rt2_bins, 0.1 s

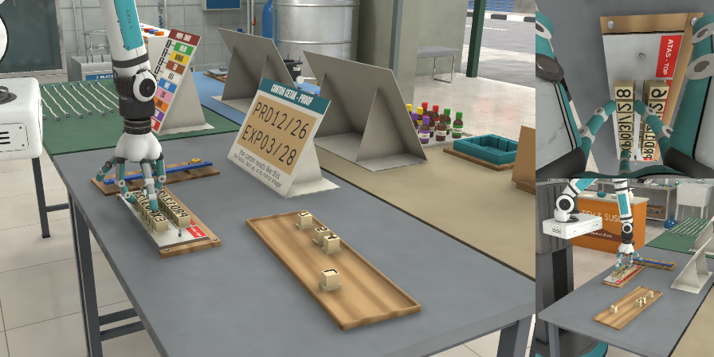R 351 216 46, -4 0 -100, 67 -74 -3, 155, tips 0 -119 127, 112 -36 129, 13 16 148, -69 95 130, -20 -7 149. Base. Camera 197 -1053 530, 33 88 -34, 94 -34 0

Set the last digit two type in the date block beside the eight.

0 128 128 128 128 128 128 3 128 128 128 128 128 128 128 128 128 128 128 128 128 128 128 128 128 128
